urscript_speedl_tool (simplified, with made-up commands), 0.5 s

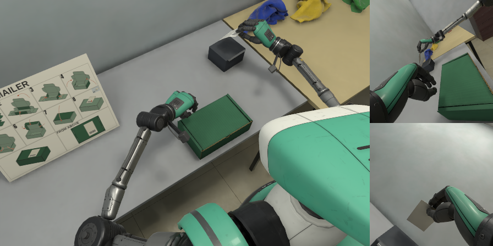R 236 786 909, -71 42 56, -41 -90 15, 0, tips 16 42 123, 21 55 125, 4 52 126, -12 50 121, -28 51 109. L 40 838 562, 25 91 32, -57 41 -72, 4, tips 15 -37 124, 21 -57 126, 4 -57 125, -12 -58 122, -28 -60 109. Base. Camera 1777, 2 85 52, 100 -2 0

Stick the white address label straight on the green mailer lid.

right: speedl(in_tool([0.179, -0.027, -0.076, -0.02, -0.05, 0.10]), a=5)
right: rq_move(255)
right: set_thumb([0.000, 0.006, -0.003])
right: set_index([0.001, -0.003, 0.000])
right: set_middle([0.000, 0.000, 0.000])
right: set_ring([0.000, 0.004, 0.000])
right: set_little([0.000, 0.000, 0.000])
left: speedl(in_tool([0.000, 0.000, 0.000, 0.00, 0.00, 0.00]), a=5)
left: rq_move(243)
left: set_thumb([0.000, 0.000, 0.000])
left: set_index([0.000, 0.000, 0.000])
left: set_middle([0.000, 0.000, 0.000])
left: set_ring([0.000, 0.000, 0.000])
left: set_little([0.000, 0.000, 0.000])
set_base([0.000, 0.000, 0.000])
